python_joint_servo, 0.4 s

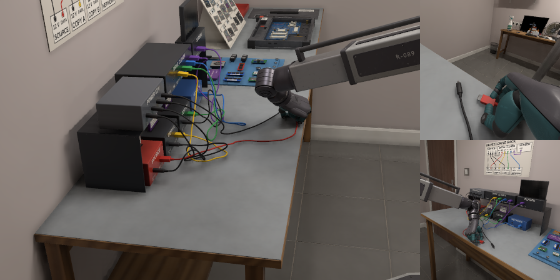R joints 7 68 143 -40 -88 164, 584 -219 -4, 26 -41 -87, -88 -46 -5, 0, tips 18 35 104, 19 61 103, 7 31 73, -8 28 67, -17 30 58. Torso joints 697. Base. Camera 124 1388 777, 38 -80 -46, -91 -41 -4
arm.servo_j([0.127, 1.195, 0.143, -0.702, -1.531, 2.868])
arm.gripper.move(0.000)
arm.move_thumb(0.018, 0.035, 0.104)
arm.move_index(0.019, 0.061, 0.103)
arm.move_middle(0.007, 0.031, 0.073)
arm.move_ring(-0.008, 0.028, 0.067)
arm.move_little(-0.017, 0.030, 0.058)
torso.move(0.697)
base.move(0.000, 0.000, 0.000)

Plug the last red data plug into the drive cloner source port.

arm.servo_j([0.124, 1.250, 0.127, -0.706, -1.564, 2.822])
arm.move_thumb(0.019, 0.047, 0.096)
arm.move_index(0.021, 0.050, 0.097)
arm.move_middle(0.007, 0.033, 0.070)
arm.move_ring(-0.008, 0.028, 0.063)
arm.move_little(-0.016, 0.031, 0.056)
